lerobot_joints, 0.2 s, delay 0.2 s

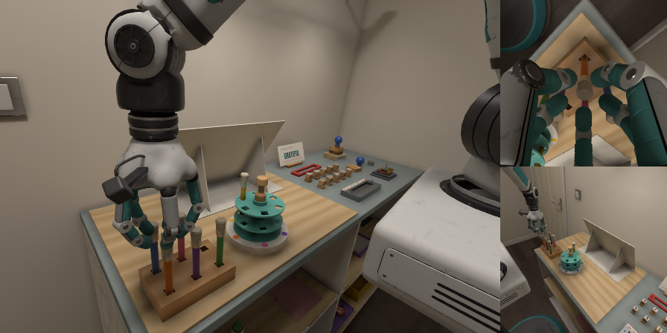R joints -44 23 112 0 46 55, 413 341 188, 0 0 -100, 98 -19 0, 32, tips 0 -24 146, 23 -7 147, 14 20 147, -14 19 147, -24 -8 147. Torso joints 779. Base. Camera 111 480 420, 64 -69 -35, -71 -70 8
{"j1.pos": -43.9, "j2.pos": 23.0, "j3.pos": 111.5, "j4.pos": 0.0, "j5.pos": 45.6, "j6.pos": 55.0, "grip.pos": 20, "thumb_x.pos": 0.0, "thumb_y.pos": -24.0, "thumb_z.pos": 146.2, "index_x.pos": 23.3, "index_y.pos": -7.5, "index_z.pos": 146.6, "middle_x.pos": 14.3, "middle_y.pos": 19.5, "middle_z.pos": 147.0, "ring_x.pos": -14.2, "ring_y.pos": 19.4, "ring_z.pos": 146.5, "little_x.pos": -23.5, "little_y.pos": -7.7, "little_z.pos": 146.8, "t1.pos": 779.1, "forward.pos": 0.0, "left.pos": 0.0, "turn_left.pos": 0.0}

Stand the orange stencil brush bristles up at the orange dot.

{"j1.pos": -42.3, "j2.pos": 24.0, "j3.pos": 111.9, "j4.pos": 0.1, "j5.pos": 44.1, "j6.pos": 53.3, "grip.pos": 20, "thumb_x.pos": 0.0, "thumb_y.pos": -24.1, "thumb_z.pos": 146.2, "index_x.pos": 23.3, "index_y.pos": -7.9, "index_z.pos": 146.5, "middle_x.pos": 14.4, "middle_y.pos": 19.6, "middle_z.pos": 146.9, "ring_x.pos": -14.3, "ring_y.pos": 19.4, "ring_z.pos": 146.5, "little_x.pos": -23.6, "little_y.pos": -7.8, "little_z.pos": 146.7, "t1.pos": 779.1, "forward.pos": -0.1, "left.pos": 0.0, "turn_left.pos": 0.0}
